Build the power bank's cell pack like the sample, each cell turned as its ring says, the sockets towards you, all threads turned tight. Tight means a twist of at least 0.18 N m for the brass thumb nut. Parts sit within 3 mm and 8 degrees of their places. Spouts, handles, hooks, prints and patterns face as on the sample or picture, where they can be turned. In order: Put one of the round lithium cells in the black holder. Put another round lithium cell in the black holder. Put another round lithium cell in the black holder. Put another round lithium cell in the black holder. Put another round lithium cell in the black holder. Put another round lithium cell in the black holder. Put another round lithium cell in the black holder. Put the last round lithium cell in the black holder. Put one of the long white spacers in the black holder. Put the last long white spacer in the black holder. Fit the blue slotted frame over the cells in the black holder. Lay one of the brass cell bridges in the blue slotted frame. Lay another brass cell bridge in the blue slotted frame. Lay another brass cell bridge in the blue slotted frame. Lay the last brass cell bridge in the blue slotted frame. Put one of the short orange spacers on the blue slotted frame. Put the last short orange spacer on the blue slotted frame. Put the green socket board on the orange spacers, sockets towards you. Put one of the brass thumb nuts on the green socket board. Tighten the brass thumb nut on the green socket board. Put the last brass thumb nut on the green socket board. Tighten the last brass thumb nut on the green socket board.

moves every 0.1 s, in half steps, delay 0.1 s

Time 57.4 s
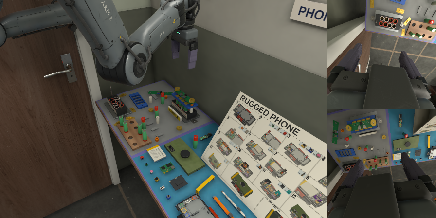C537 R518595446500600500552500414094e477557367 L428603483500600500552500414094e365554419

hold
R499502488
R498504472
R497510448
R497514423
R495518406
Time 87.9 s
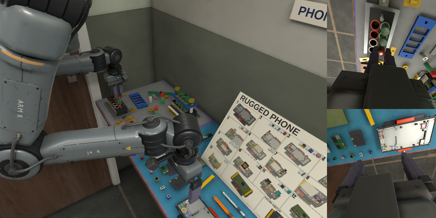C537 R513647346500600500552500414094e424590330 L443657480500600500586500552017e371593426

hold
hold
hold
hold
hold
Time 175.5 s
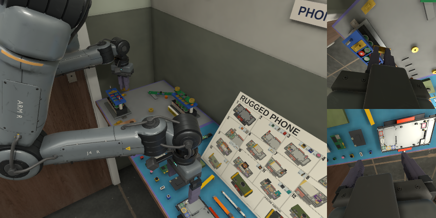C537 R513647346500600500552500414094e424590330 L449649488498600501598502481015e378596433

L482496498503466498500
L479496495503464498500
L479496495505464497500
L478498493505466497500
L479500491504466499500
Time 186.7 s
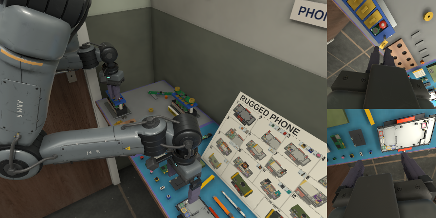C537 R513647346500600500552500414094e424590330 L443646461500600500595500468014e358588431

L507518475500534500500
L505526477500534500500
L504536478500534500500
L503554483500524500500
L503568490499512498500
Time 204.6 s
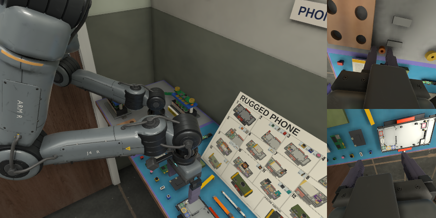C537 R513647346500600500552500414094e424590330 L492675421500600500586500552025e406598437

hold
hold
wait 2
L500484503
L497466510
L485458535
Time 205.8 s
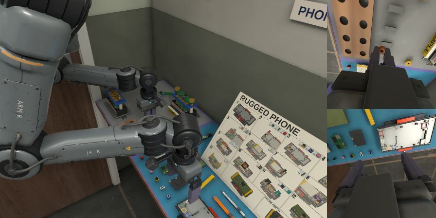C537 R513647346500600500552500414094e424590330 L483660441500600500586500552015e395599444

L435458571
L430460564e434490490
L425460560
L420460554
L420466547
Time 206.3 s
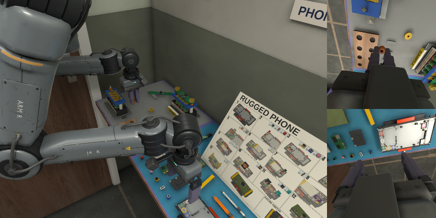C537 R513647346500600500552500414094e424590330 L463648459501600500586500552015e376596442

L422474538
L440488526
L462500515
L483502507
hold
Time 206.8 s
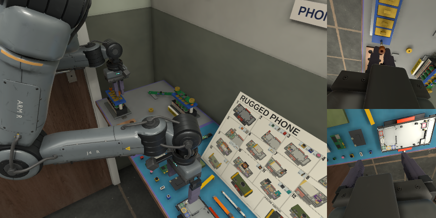C537 R513647346500600500552500414094e424590330 L447644467500600500586500552015e363591434

hold
hold
L499508498
L499516498
L499518498
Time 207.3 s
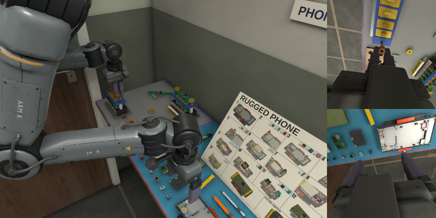C537 R513647346500600500552500414094e424590330 L447645467500600500586500552015e363591434

L500514500
L500512500
L500510500
L500508500
hold
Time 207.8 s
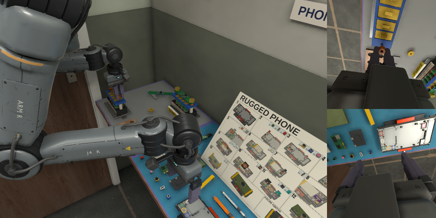C537 R513647346500600500552500414094e424590330 L447649467500600500586500552015e363591433

hold
hold
L500512500
L500524500
L500524500
L500520500500500500507
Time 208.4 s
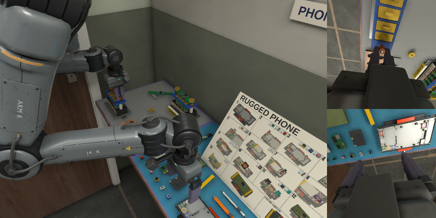C537 R513647346500600500552500414094e424590330 L447651467500600500586500552015e363591433

L500512500
L500504500
hold
hold
hold
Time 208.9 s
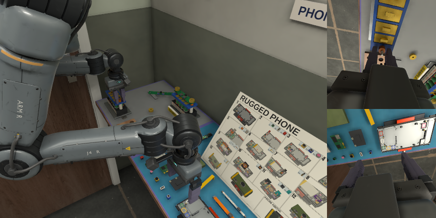C537 R513647346500600500552500414094e424590330 L447654467500600500586500552022e364591432

L500484500
L500466500
L505448507500498500500
L515442514500492500500
L537474535500480500500
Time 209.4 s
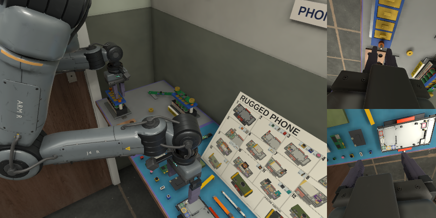C537 R513647346500600500552500414094e424590330 L448645468500600500585500553022e363591434

L556514556500470500500
L565532564498466501500
L566534566500464500506
L565534564500464500500
L565534564500466500510
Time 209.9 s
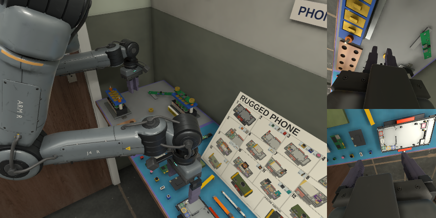C537 R513647346500600500552500414094e424590330 L464650484500600500565500576022e382597441

L565534564502466499500
L565534564502466499514
L565532564502464499500
L565532564502464499500
L561530562500468500500
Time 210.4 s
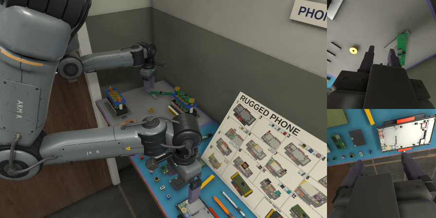C537 R513647346500600500552500414094e424590330 L482660502500600500536500593036e406598450

L555528557500470500500
L543522543502476499500
L528514526502486499503
L511508512
L502502503500498500500
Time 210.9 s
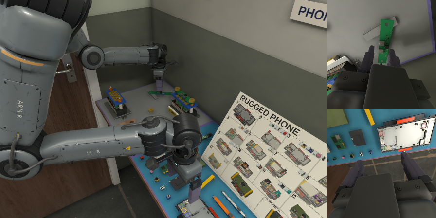C537 R513647346500600500552500414094e424590330 L494666513500600500515500599036e426592458

hold
hold
hold
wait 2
L498500501500504500500
L498500501500508500500
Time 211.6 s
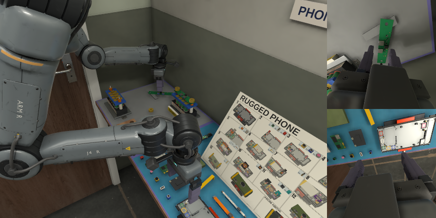C537 R513647346500600500552500414094e424590330 L494666513500600499514501599039e427591458

L500500503500512500500
L500500503498518501500
L498500504498524501500
L496502505498530501500
L496502505496534501500e508496504
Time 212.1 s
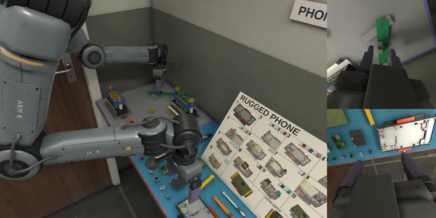C537 R513647346500600500552500414094e424590330 L494666514499600499529501596039e426591460

L499500506496538501500
L501498504496542501500e509494506
L496500508494546499500
L497502507493552497500e510494507
L496502505494554499500
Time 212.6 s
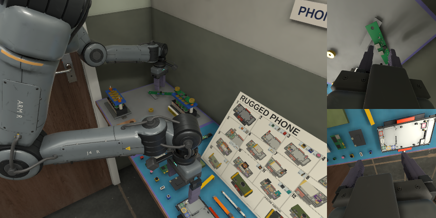C537 R513647346500600500552500414094e424590330 L493666516498600495563505577039e428590462

L498500504493556497500e511492509
L496498508492560496500
L497498507492564496500e510492510
L496500505492564496500
L500500503490564493500e513492511
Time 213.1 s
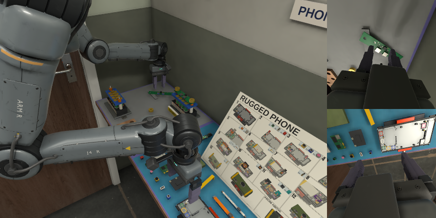C537 R513647346500600500552500414094e424590330 L492666518496599490595507531039e431588464

L496500505490566493500
L498498504490566493500e511492512
L498498504490566490500
L501496502489566488500e511492509
L497498502490564490500
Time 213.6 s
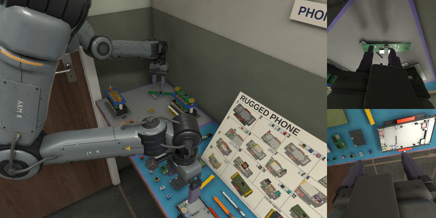C537 R513647346500600500552500414094e424590330 L492666519496598483595499468039e433586467

L501498502491562487500e511490509
L500498503491558487500
L502496499491556487500e510492510
L500496500491554487500
L502498499491552487500e509492509
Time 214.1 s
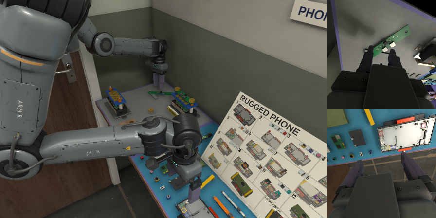C537 R513647346500600500552500414094e424590330 L491665519495597476560484422039e436584470

L500498500491548487500
L502496499492542489500e506494505
L502496499495538489500
L502498499495534489500e505494504
L499500498495528489500
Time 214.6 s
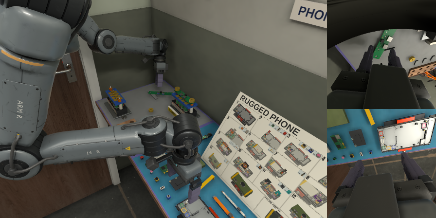C537 R513647346500600500552500414094e424590330 L492664519495596471519472406039e437582472

L502498499494522492500
L502498499497518495500
L500498500499512496500
L500500500499508498500
hold
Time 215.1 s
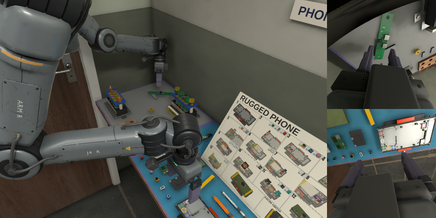C537 R513647346500600500552500414094e424590330 L492664519496595468497468405039e437582473

hold
hold
L499500498
hold
L506500498504500499500
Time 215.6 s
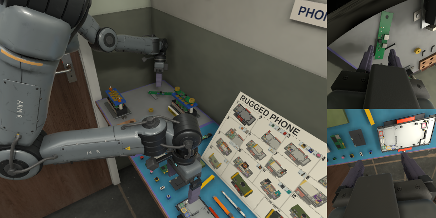C537 R513647346500600500552500414094e424590330 L492664518495595468496468405039e438581473

L512502496509500499505
L519504492516500498500e501508477
L526504489524500500507e499512471
L534504486527500500500e495514472
L537506486530500501500
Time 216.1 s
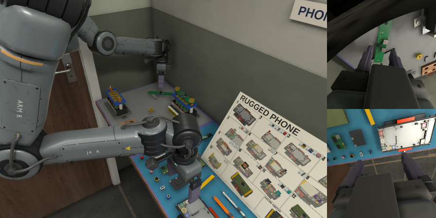C537 R513647346500600500552500414094e424590330 L496665517496598480495480402046e437583468

L532512487527500500500
L525520490520500498500
L512532496512500499500
L502536499
L498534501
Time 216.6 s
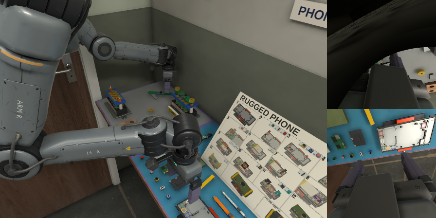C537 R513647346500600500552500414094e424590330 L503670514495600501495501400046e438585464

L498530501
L500518500
L500506500
hold
L500504500500500500478
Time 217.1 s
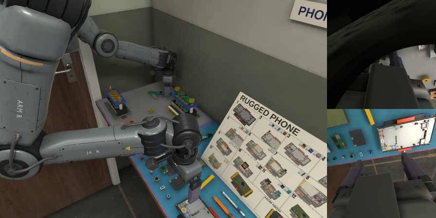C537 R513647346500600500552500414094e424590330 L503675514496600501495500400046e440583466

hold
hold
hold
hold
hold
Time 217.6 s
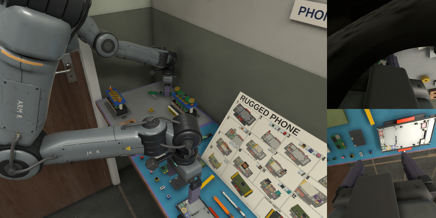C537 R513647346500600500552500414094e424590330 L503675514496600500495500400029e440583466

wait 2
L496488501
L490472500503504500500
L464462494500514500500
L434460483499524498500
L414460475499532498500
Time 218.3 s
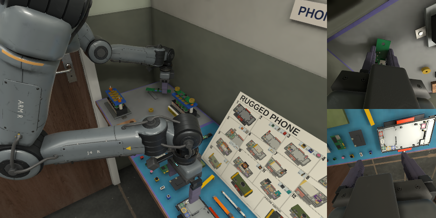C537 R513647346500600500552500414094e424590330 L498669513496600501488501401029e433587463

L408462470499536498500
L411462467499536498500
L415462462497536500500
L416462457497536500500
L419462452499536498500
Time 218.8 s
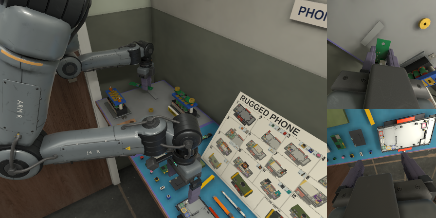C537 R513647346500600500552500414094e424590330 L474658504499600501456501410029e404598451

L425464445499536498500
L427464442497536500500
L429462438497536500500e425488450
L434464434497534500500e425482450
L442474431497534500500
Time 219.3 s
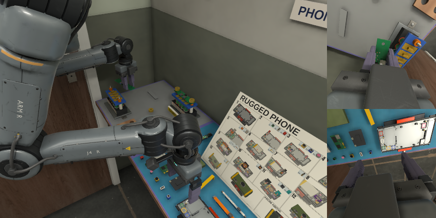C537 R513647346500600500552500414094e424590330 L453647488501600500428501431029e382597436

L450486433497532500500
L465496447498522501500
L480504468500512500500
L491504487500506500500
hold
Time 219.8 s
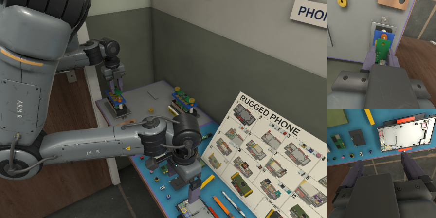C537 R513647346500600500552500414094e424590330 L443645474501600499415500448029e366591426

hold
hold
hold
L500508500499500498500
L498516501
L498516501
